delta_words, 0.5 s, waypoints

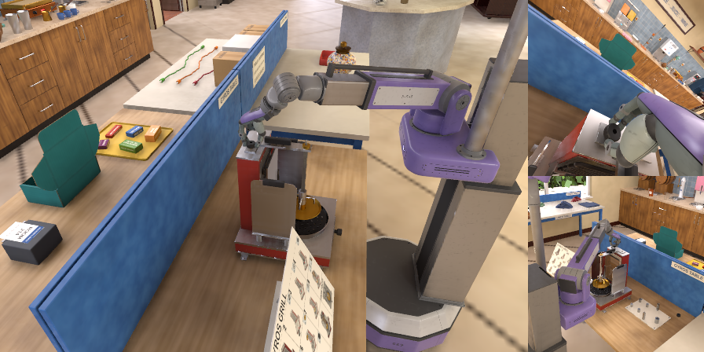R -45 603 1010, 0 100 -1, -90 0 44, 22, tips 15 29 121, 24 67 123, 5 65 123, -8 29 71, -16 31 62. Base. Camera 1021, 0 59 81, 100 1 0

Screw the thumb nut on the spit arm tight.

R left 1 up 1 tipaway 1 cw 60 close 14t503520493i499491498m500489495r500498494l500501496 B500500500
